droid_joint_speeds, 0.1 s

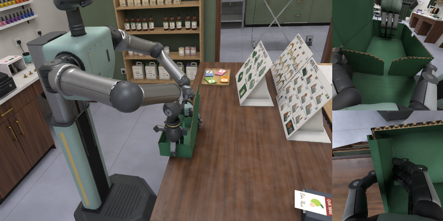R joints 91 25 -114 104 -67 -5 77, 476 -110 29, 1 0 -100, -1 100 0, 18, tips 0 -18 143, 23 17 145, 0 18 145, -23 18 145. L joints 47 54 -85 89 -19 45 128, 472 96 39, 1 -97 -23, -100 -2 4, 126, tips 0 89 137, 23 -94 133, 0 -89 137, -23 -88 138. Torso joints 743. Base. Camera 707 -989 819, -24 82 -53, 97 23 -8

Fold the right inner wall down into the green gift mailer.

[0.01, 0.07, -0.01, 0.05, 0.00, -0.01, -0.03, 1.00, 0.000, 0.000, 0.000, 0.000, -0.012, -0.003, 0.000, -0.012, -0.004, 0.000, -0.012, -0.004, 0.00, 0.00, 0.00, 0.00, 0.00, 0.00, 0.00, 0.00, 0.000, 0.000, 0.000, 0.000, 0.000, 0.000, 0.000, 0.000, 0.000, 0.000, 0.000, 0.000, 0.000, 0.000, 0.000, 0.00]
